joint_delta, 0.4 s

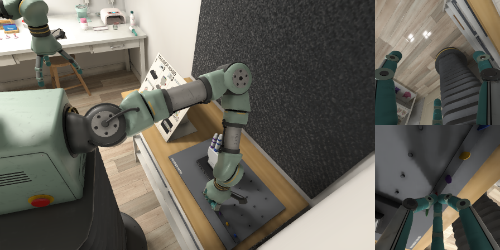R joints 128 70 105 121 97 48 -137, -46 -546 43, 1 0 -100, -28 96 0, 0, tips 0 -8 146, 6 4 146, -6 4 146. L joints 111 10 -96 87 -104 107 -48, 482 -14 337, 0 0 -100, 0 -100 0, 142, tips 0 82 147, 71 -41 147, -71 -41 147. Torso joints 401. Base. Camera -326 -276 820, 65 -26 -71, -27 -96 11

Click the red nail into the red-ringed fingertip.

R514472461519464522517500t500512493i485491490m514490490 L500501500500500500500500 B500500500
